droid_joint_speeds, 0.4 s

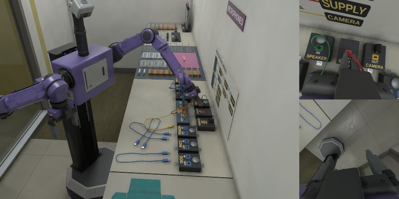R joints 80 98 127 120 -14 -148 86, 347 -428 290, 0 0 -100, 0 -100 0, 94. L joints 127 14 7 84 -64 -29 87, 672 341 101, 50 27 -82, 47 -88 -1, 10. Torso joints 726. Base. Camera 1071 -911 951, -44 71 -54, 85 53 0

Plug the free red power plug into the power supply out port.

[0.00, -0.01, 0.00, 0.00, 0.00, 0.00, 0.01, 0.00, -0.14, -0.01, 0.00, -0.13, 0.00, 0.05, -0.02, 1.00, 0.000, 0.000, 0.000, 0.000]
